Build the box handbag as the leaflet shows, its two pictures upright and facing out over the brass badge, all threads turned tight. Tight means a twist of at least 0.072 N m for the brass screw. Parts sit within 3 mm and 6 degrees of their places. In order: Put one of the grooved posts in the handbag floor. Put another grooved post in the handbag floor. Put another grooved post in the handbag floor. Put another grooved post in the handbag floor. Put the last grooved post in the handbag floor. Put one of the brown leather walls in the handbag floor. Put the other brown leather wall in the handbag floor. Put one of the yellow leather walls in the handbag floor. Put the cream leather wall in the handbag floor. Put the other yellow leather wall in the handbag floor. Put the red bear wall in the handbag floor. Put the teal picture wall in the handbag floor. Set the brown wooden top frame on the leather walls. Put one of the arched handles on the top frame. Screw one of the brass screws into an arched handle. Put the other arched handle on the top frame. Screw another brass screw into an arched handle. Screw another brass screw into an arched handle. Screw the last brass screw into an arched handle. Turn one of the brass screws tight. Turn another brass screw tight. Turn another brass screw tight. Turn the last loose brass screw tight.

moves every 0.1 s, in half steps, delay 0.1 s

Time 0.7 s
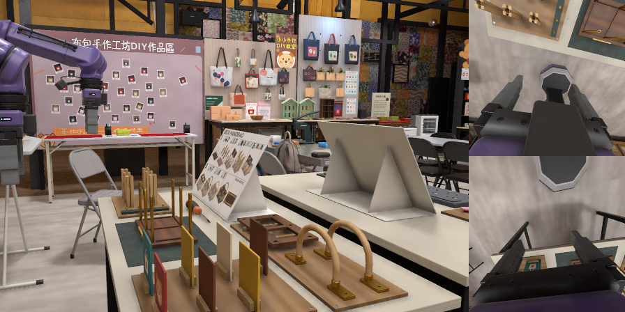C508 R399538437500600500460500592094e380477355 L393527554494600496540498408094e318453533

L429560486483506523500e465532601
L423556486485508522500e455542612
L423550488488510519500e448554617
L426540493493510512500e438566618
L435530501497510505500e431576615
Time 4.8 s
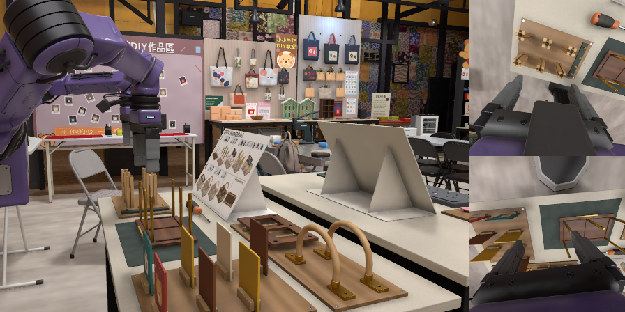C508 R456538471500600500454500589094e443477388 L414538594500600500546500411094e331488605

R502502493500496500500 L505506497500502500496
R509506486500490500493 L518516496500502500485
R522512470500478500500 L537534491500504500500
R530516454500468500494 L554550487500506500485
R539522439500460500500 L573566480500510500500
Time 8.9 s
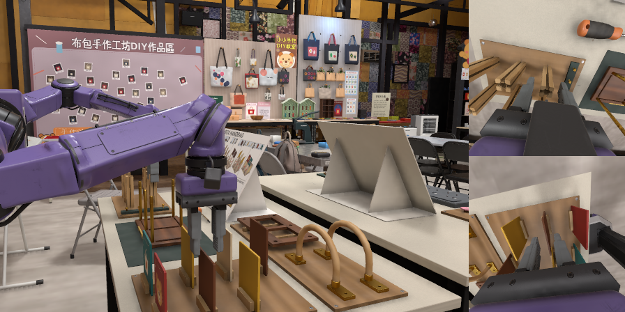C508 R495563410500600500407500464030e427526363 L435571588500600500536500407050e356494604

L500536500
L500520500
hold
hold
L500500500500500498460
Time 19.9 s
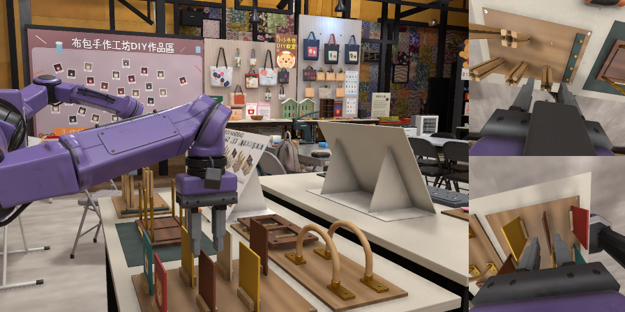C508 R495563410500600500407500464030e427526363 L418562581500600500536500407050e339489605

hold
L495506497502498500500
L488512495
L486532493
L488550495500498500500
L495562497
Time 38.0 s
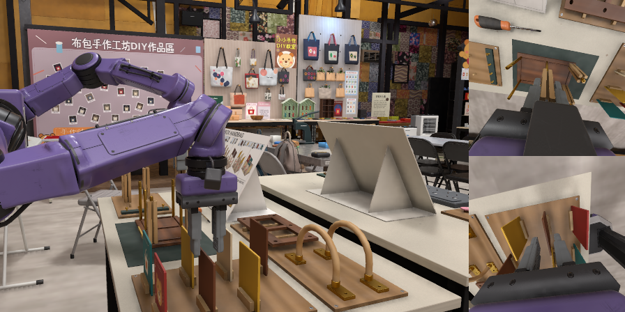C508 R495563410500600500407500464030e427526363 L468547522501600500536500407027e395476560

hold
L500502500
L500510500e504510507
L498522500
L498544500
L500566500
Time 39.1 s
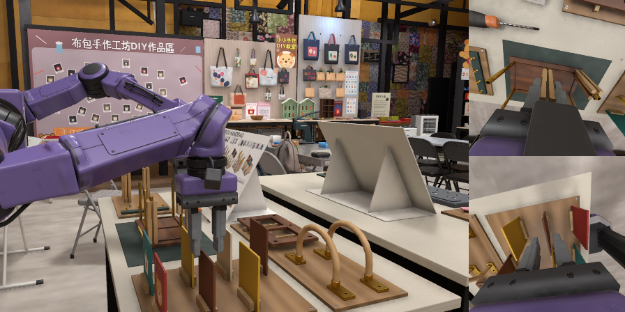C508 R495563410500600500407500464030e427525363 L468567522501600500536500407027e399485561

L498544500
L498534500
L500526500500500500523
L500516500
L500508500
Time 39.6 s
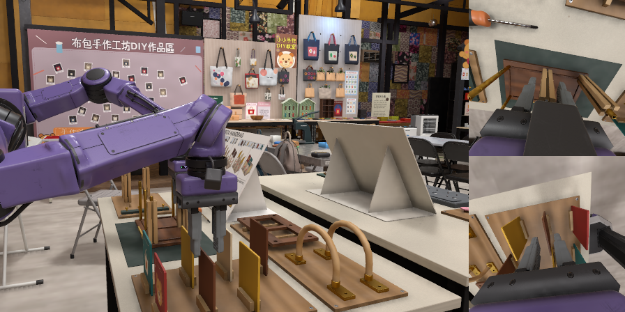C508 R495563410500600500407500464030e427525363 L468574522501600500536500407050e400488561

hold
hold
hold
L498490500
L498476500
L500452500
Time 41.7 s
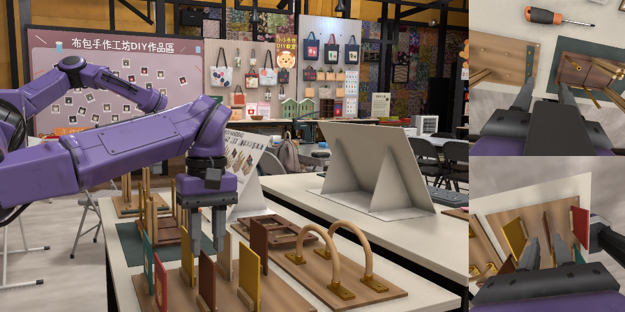C508 R495563410500600500407500464030e427526363 L441556559502600500536499407050e366476591

L411508618e389528560
L411508618e387534552
L413508618e388542546
L413508616e390548537
L419508608e398550529
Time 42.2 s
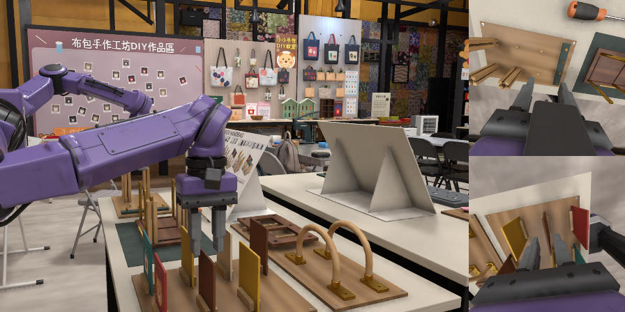C508 R494563410500600500407500464030e427525363 L424557582502600500536499407050e343483602

L425510598e410548520
L439514580e430546515
L453520563e449540510
L471524540e471530507
L483524523
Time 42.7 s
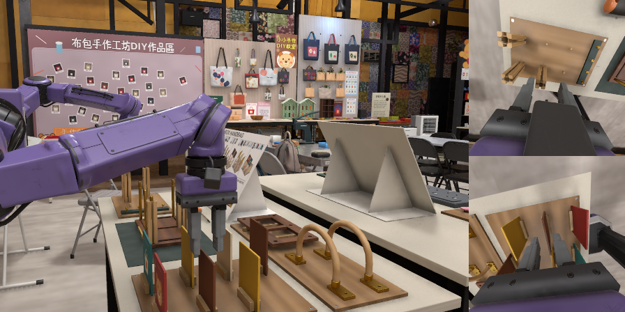C508 R494563410500600500407500464030e427526363 L412560598501600500536499407050e329492605

L492516510500500502500
hold
hold
L500502500
hold
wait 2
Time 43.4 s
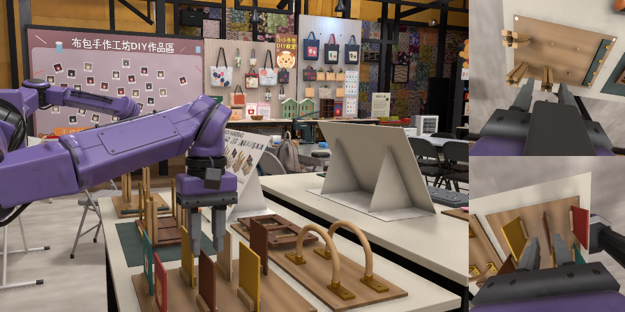C508 R495563410500600500407500464030e427526363 L411562599500600500536500407050e328493606

L495504495
L488512493
L487530491
L490550492
L495562495500500502500
L498564499
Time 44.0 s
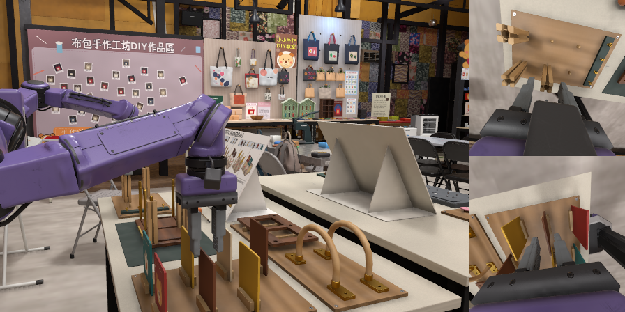C508 R494563410500600500407500464030e427526363 L409567598500600500536500407050e328495606

L498552500
L498538500
hold
hold
L500502500
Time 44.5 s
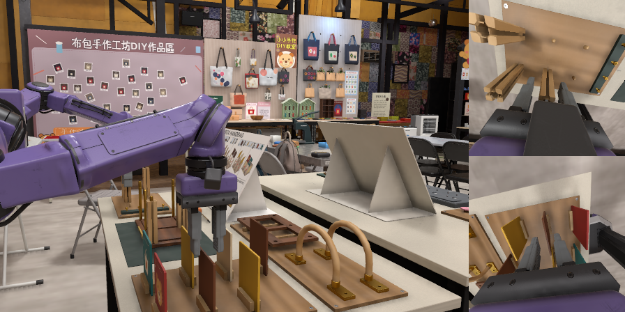C508 R494563410500600500407500464030e427526363 L409576598499600500536500407050e330496607

L500500500500500500460
L500500500500500500460
L500500500500500500465
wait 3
L500490500
L501478498
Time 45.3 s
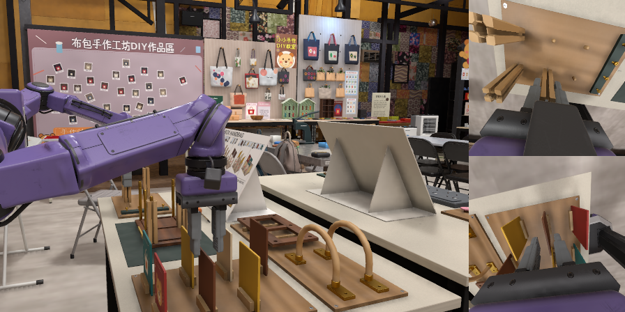C508 R494563410500600500407500464030e427526363 L409576598500600500536500407027e330495607

L507458486e498494499
L513442468e505480495
L526434438e525462492
L538432411e546444485
L546434392500500500500
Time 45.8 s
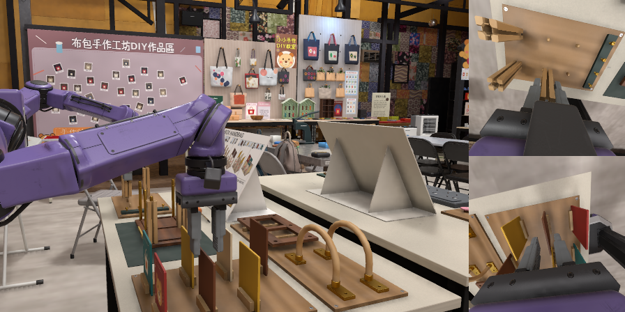C508 R494563410500600500407500464030e427525363 L411567592500600500536500407027e332491605

L550436383
L549436379
L549436379e577432459
L551436379e578436455
L551436379e576442449
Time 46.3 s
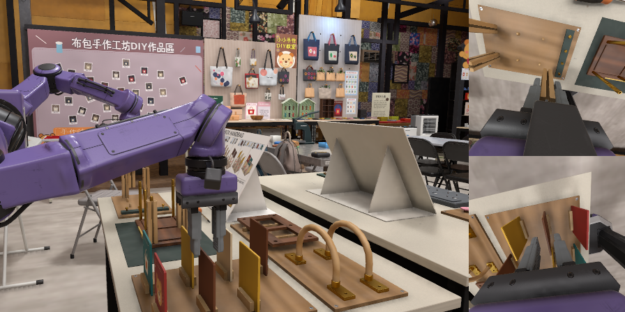C508 R495563410500600500407500464030e427526363 L421554569500600501536501407027e347476598

L553440376e578444440
L552444374e577448434
L554450372e579454427
L555460370e581462425
L557472369e583470418
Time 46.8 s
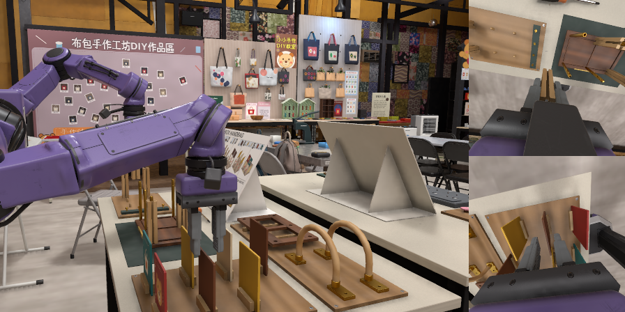C508 R495563410500600500407500464030e427526363 L431543545500600501536501407027e363466585

L557482369e583478416
L553490376e577486418
L547496386e568494424
L539502406
L532508427
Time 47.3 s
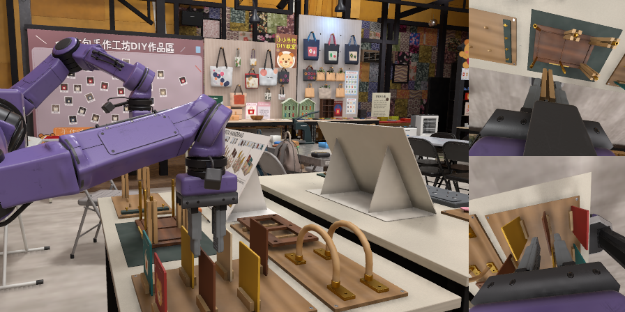C508 R495563410500600500407500464030e427525363 L441540521499600501536501407027e378463568

L522514454
L512516474
L506512490
L501508498
hold
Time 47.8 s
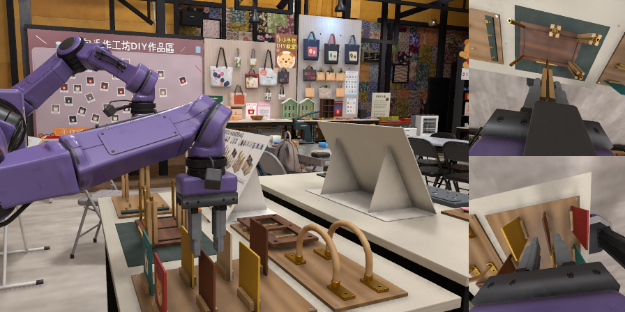C508 R495563410500600500407500464030e427526363 L445542513500600500536500407027e382464564

hold
hold
hold
L498504500500502498500
L498508500
L498512500
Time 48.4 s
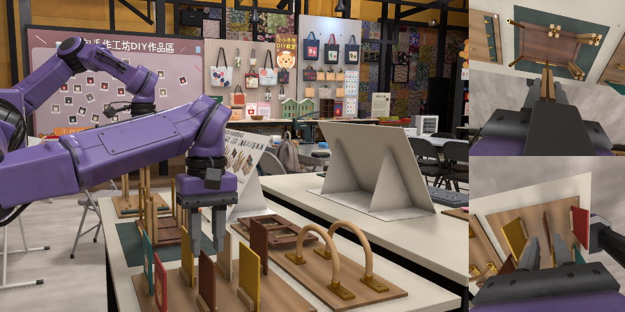C508 R495563410500600500407500464030e427526363 L445543513501600500536500407027e382464564

L499514502
L500516502
L500516500
L500516500
L498514500
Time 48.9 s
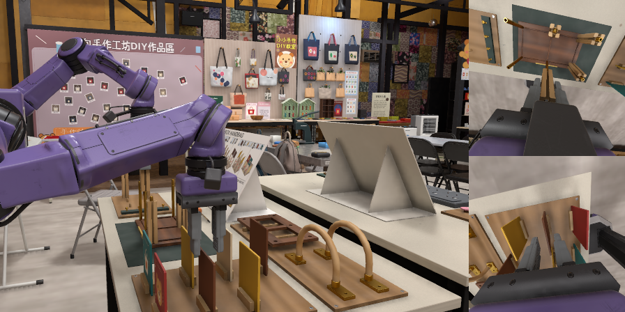C508 R495563410500600500407500464030e427526363 L445546513501600500535500407027e383464564

L498510500
hold
L500502500
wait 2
L500510500e505508505
L500522500e510512506
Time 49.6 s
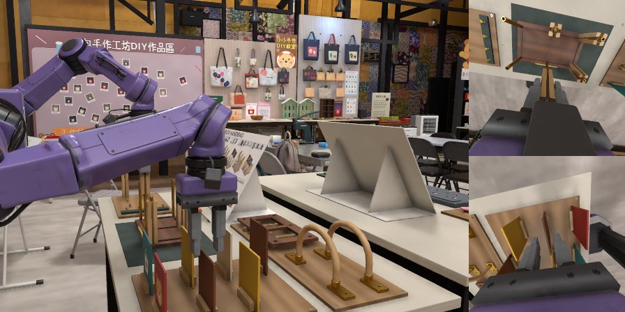C508 R495563410500600500407500464030e427526363 L445547513501600500535500407027e384465564

L500546500e515520505
L500568500e523526501
L500586502e529532499
L500592500e531534499
L498586500
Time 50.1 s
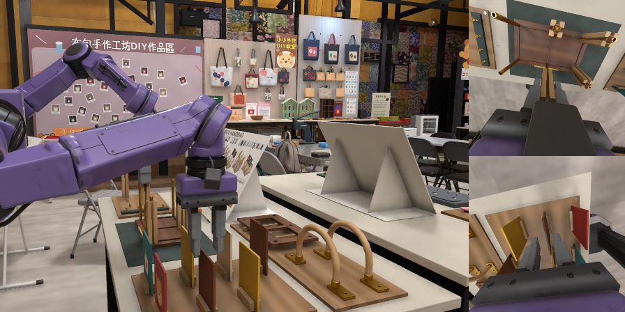C508 R495563410500600500407500464030e427526363 L445558513500600500536500407027e388470564

L498574500
L498558500
L500544500
L500534500
L500526500500500500523
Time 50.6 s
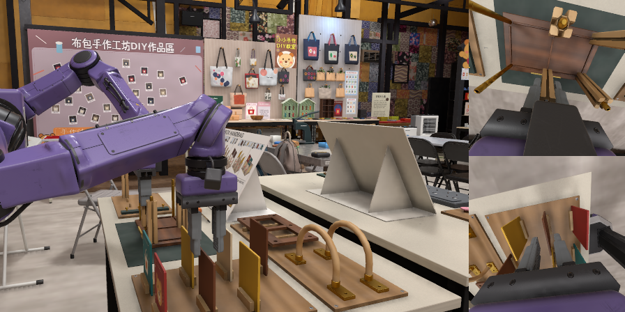C508 R495563410500600500407500464030e427526363 L445572513501600500535500406027e392475563

L500516500
hold
hold
hold
hold
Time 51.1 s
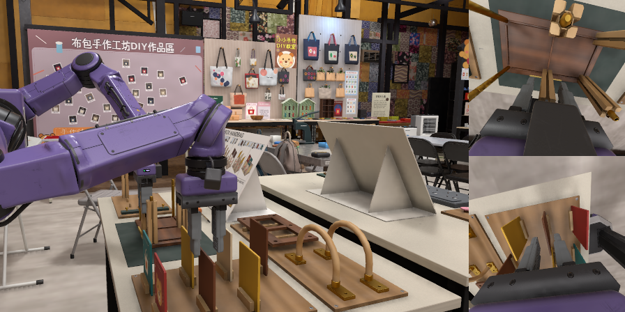C508 R495563410500600500407500464030e427526363 L445575513501600500535500407050e393475562

L498490500
L498476500e492494508
L498450500
L500430500
L500422500
L499426504
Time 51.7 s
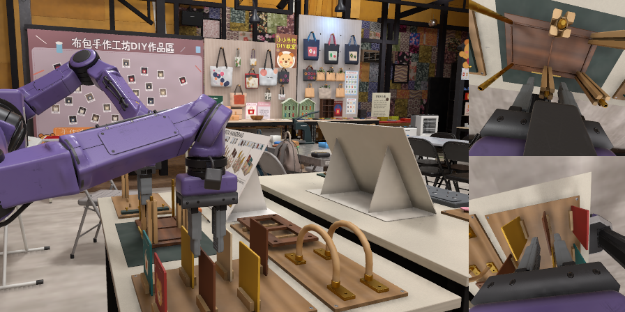C508 R495563410500600500407500464030e427526363 L445565513501600500535500407050e390472564

L496440519e472480519
L491456541
L485468574
L479474602
L474482623e433502582
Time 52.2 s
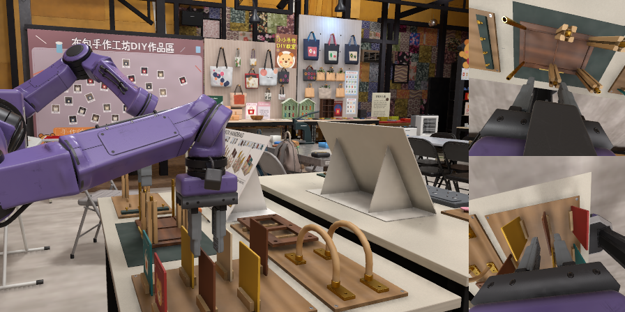C508 R495564410500600500407500464030e427526363 L443556522501600500535500407050e382468570

L471492637e428512587
L471500645e426520586
L470504647e425524580
L470506649e423526572
L470506647e423530566
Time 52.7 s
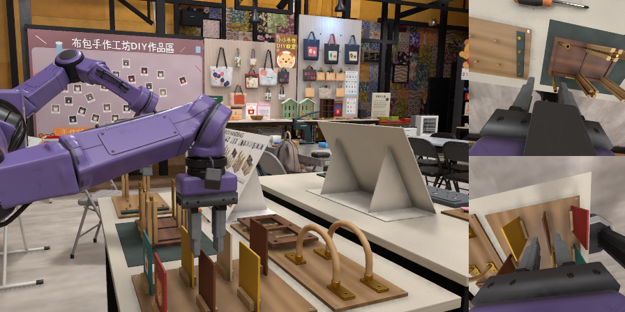C508 R495563410500600500407500464030e427526363 L438555550501600500535499407050e367471587

L470508647e426532559
L470508647e428536552
L470506649e431536547
L468506650e434538541
L470506649e440538535
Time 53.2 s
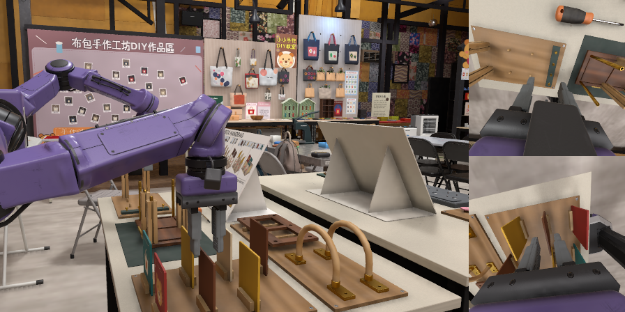C508 R495563410500600500407500464030e427526363 L432556579501600499535499406050e353478598

L470506649e447538529
L470506649e455538525
L470506647e464536521
L470508641e471532517
L473508628502498501500e482526512
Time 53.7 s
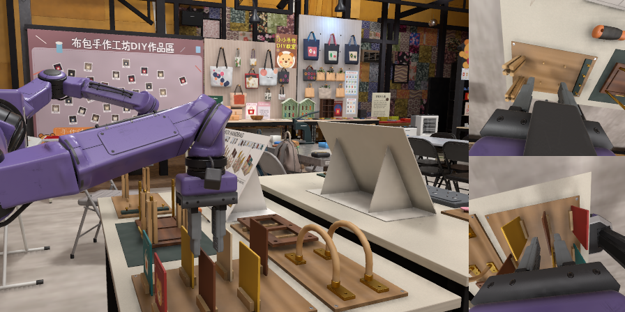C508 R494563410500600500407500464030e427526363 L426557607501600499535499406050e344486603

L478512606e490520509
L483516582e500520508
L490520554
L494522528
L499516513
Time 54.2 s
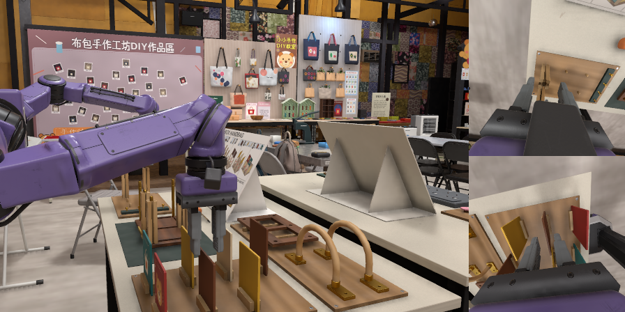C508 R495563410500600500407500464030e427526363 L423561623500600500536500407050e343490605

hold
L500504500
hold
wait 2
L493504498
L488512493
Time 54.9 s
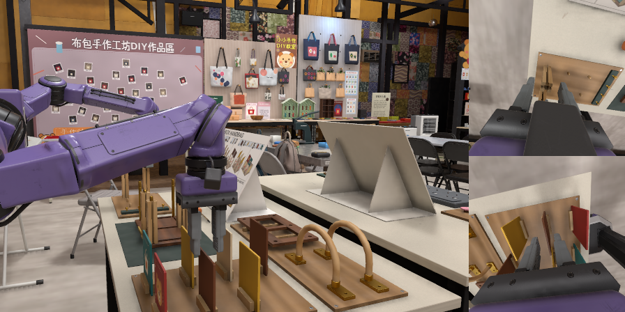C508 R494563410500600500407500464030e427526363 L423562624500600500536500407050e343490605

L486530491
L488550493498500500500
L493564496
L496566499
L500554500
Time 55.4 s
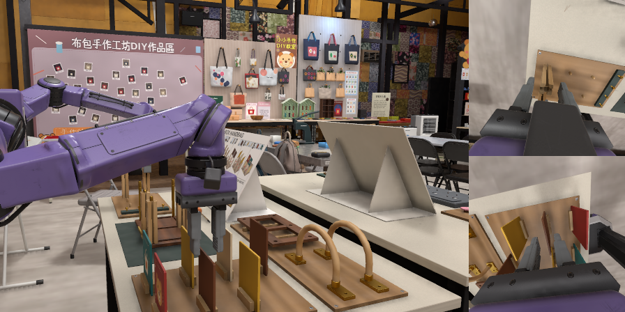C508 R494563410500600500407500464030e427526363 L421570622500600500536500407050e342493606

L500536500
L500520500
hold
hold
L500502500500500500460
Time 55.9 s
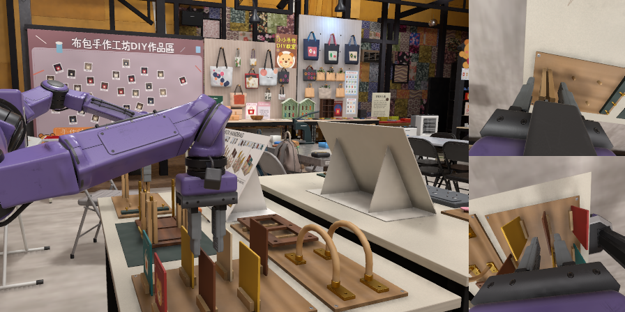C508 R494563410500600500407500464030e427526363 L421576622500600500536500407050e343494606

L500500500500500500460
L500500500500500500460
L500500500500500500490
L500500500500500500490
L500500500500500500490
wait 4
L500490498
L501480496
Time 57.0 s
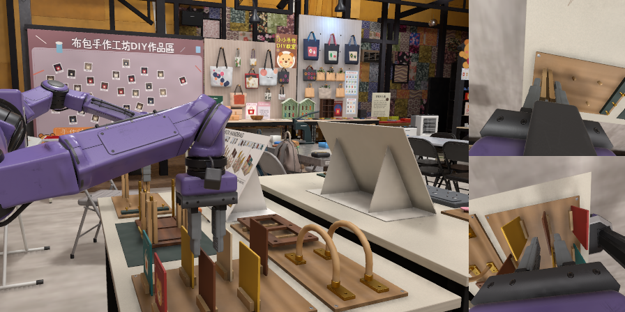C508 R494563410500600500407500464030e427526363 L421576622500600500536500407027e343494606

L505460486e491492498
L514448472
L529442442
L542444418
L551448397500500500500
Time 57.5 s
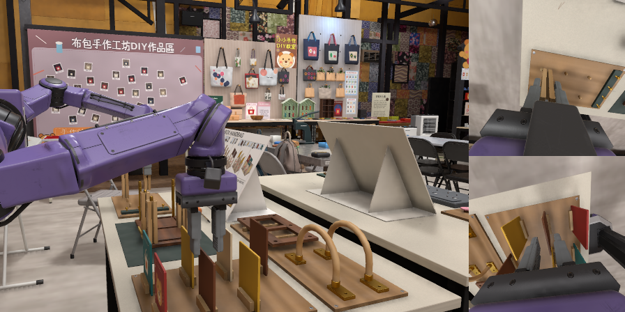C508 R494563410500600500407500464030e427526363 L424567615500600500536500407027e344490605

L556452390e546460479
L556452384e552460475
L558452383e557460470
L558454381e561458463
L560452383e564458458
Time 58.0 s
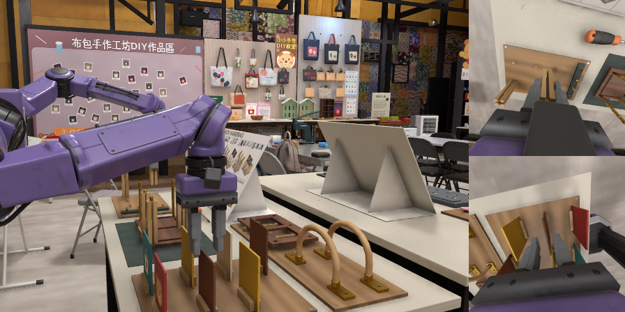C508 R494563410500600500407500464030e427526363 L436557593500600500536500407027e354482599

L560452383e565460454
L558452383e566462449
L558454383e567466445
L558454383e566468441
L558454383e565472437
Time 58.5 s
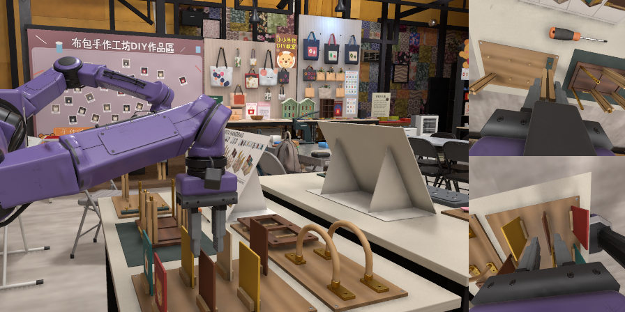C508 R494563410500600500407500464030e427526363 L447548570500600500536500407027e368474589

L555456386e563476436
L549460398e557480437
L544464409e550486443
L536476428
L528486444
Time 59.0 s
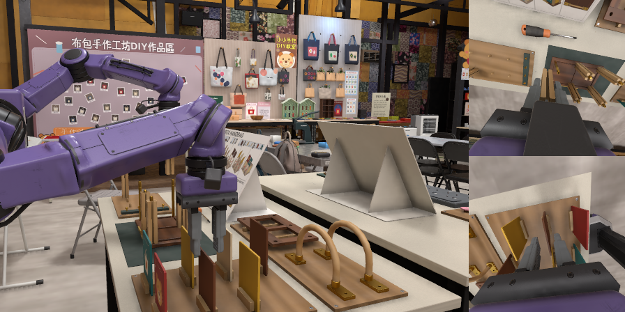C508 R495563410500600500407500464030e427526363 L457540550500600500536500407027e379470577

L516500465
L510508481
L504510493
hold
hold
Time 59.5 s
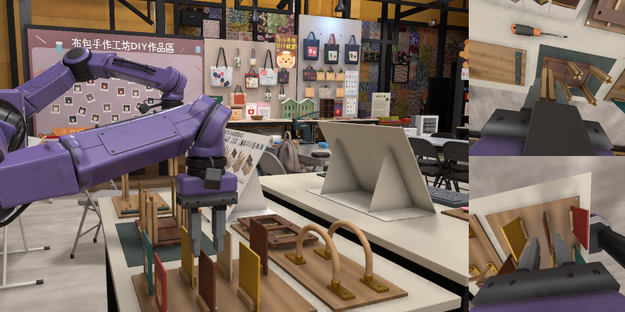C508 R495563410500600500407500464030e427526363 L459541545500600500536500407027e382470574

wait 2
L498502500
L496506501502502500500
L494510501
L496514501
L498514500
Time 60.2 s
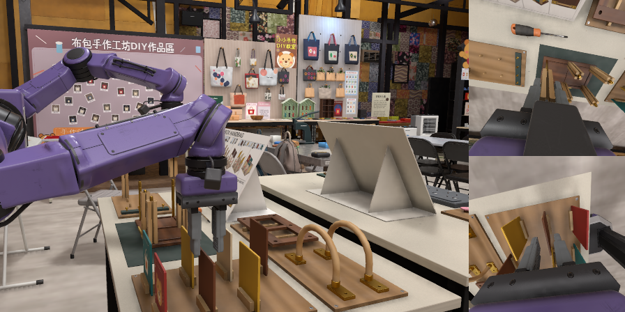C508 R495563410500600500407500464030e427526363 L459542545500600500536500407027e382470574

L498516500
L500516500
L500516500
L500514500
L498510500
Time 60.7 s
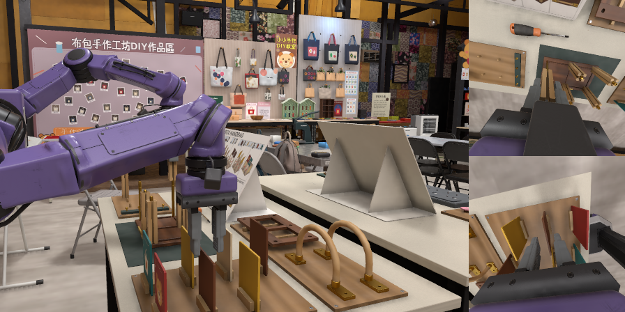C508 R495563410500600500407500464030e427526363 L459545545500600501535500407027e382471574

hold
hold
hold
L500510500
L500522500
L500548500e511522510
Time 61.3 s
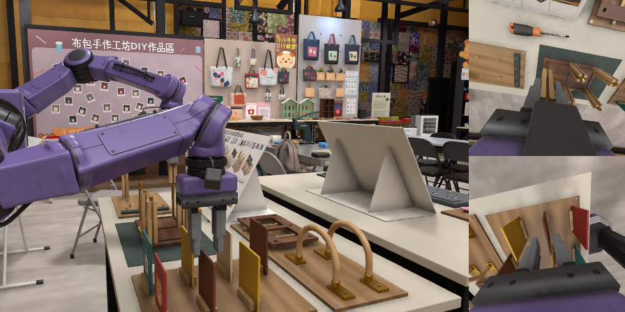C508 R494563410500600500407500464030e427526363 L459547545500600500536500407027e383472574

L500570500
L500590500
L500600500
L498592500
L498580500e518534508
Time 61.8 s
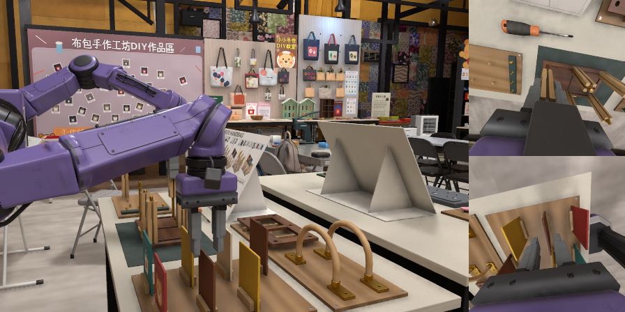C508 R495563410500600500407500464030e427526363 L459562545500600501536501407027e387478575

L500560500
L498548500
L498536500
L498526500500500498523
L500518500
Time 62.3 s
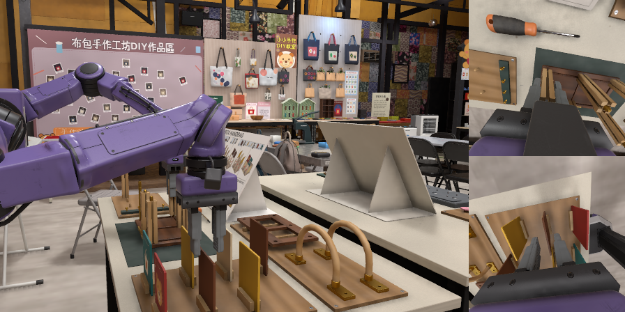C508 R495563410500600500407500464030e427525363 L459573545500600500536500407027e389483576

L500508500
hold
hold
hold
L500490500
L498476500
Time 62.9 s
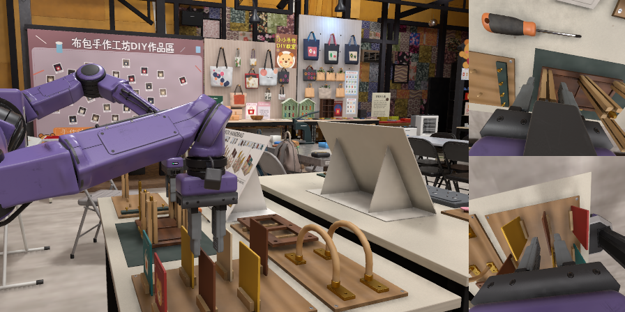C508 R495563410500600500407500464030e427525363 L459575545501600500535500406050e390483576

L498452500
L498430500e480472501
L499414502e476468502
L494410508e472466505
L481422523e463468515
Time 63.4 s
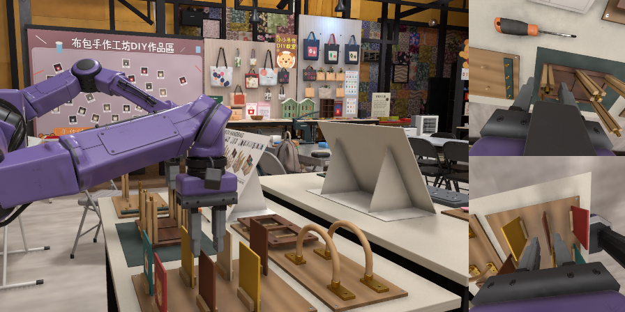C508 R495563410500600500407500464030e427526363 L458562545501600500535500407050e386477577

L467440543
L447464570
L429482591
L418496606e410498569
L412504612e402510571
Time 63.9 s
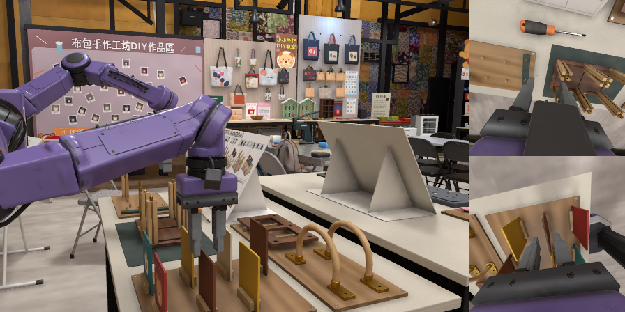C508 R495563410500600500407500464030e427526363 L449554559501600500535500406050e372473585

L410508614500498502500e399520569
L411510616
L411510616
L411510616e392534548
L409510617e393542544
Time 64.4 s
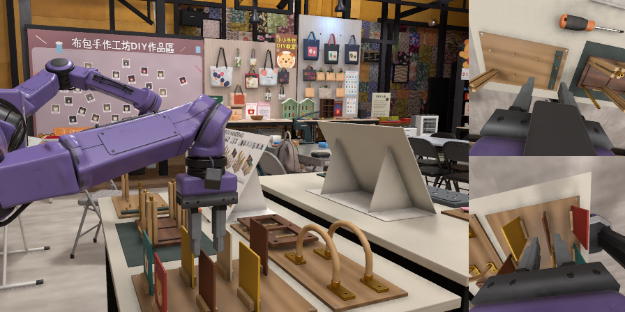C508 R495563410500600500407500464030e427526363 L431555581501600500536500407050e351477598

L409512617e394550538
L409512617e396554531
L410512614e401558524
L415510609500500502500e410560518
L423510599e420558511
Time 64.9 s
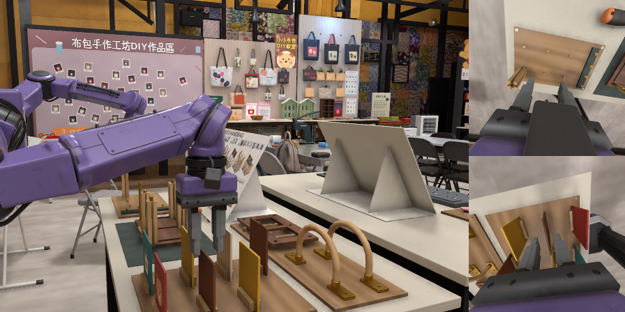C508 R494563410500600500407500464030e427525363 L414557604501600500536499407050e330488604

L438516583e442552508
L451522563
L469524540
L483522523
L492516510
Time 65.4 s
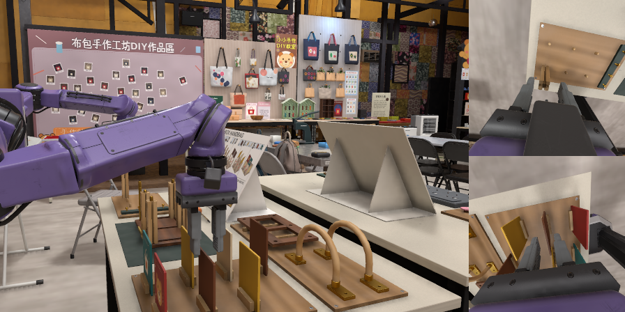C508 R494563410500600500407500464030e427525363 L405561616501600500536499407050e321497606

hold
hold
L500502500
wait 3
R500508500 L495504495
R498518500 L488510493
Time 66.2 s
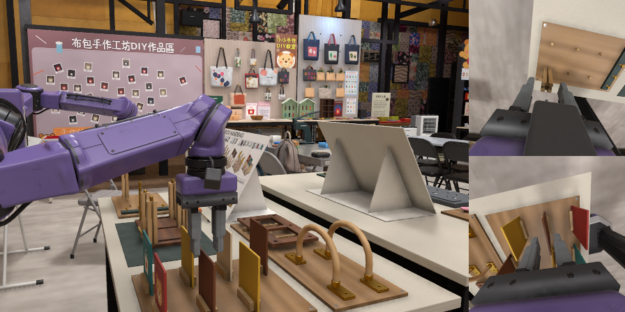C508 R495563410500600500407500464030e427525363 L404562616501600500536500407050e321497606

R498538500 L486530491500498502500
R496552501502500500500 L488548493
R498560500 L493562496
R500560500 L498564499
R500546500500500500500 L500552500
